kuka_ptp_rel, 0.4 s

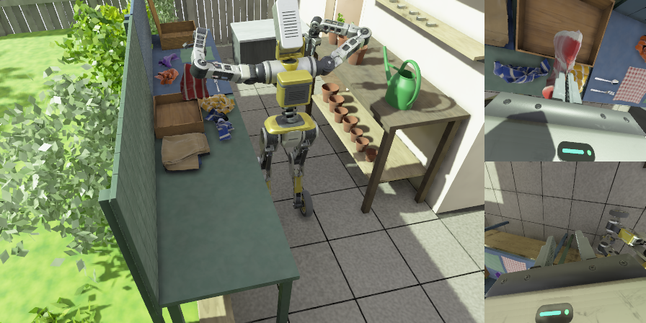R joints 135 63 -111 123 -76 88 -53, 385 -251 1134, 26 -1 -97, -91 -34 -24, 40. L joints 40 114 -20 112 100 -100 102, 289 503 1164, 10 24 -96, 99 2 11, 4. Torso joints 440. Base. Camera -1677 566 2112, 74 -12 -66, -19 -98 -3

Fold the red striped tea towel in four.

R: PTP_REL {A1 -0.13, A2 -0.12, A3 -0.06, A4 -0.21, A5 -0.05, A6 -0.09, A7 -0.11}
L: PTP_REL {A1 -0.54, A2 -0.28, A3 0.50, A4 -0.20, A5 -0.15, A6 -0.12, A7 0.10}
L: GRIP(6.1)
SET_base({forward -108.1, left 0.1, turn_left -0.18})
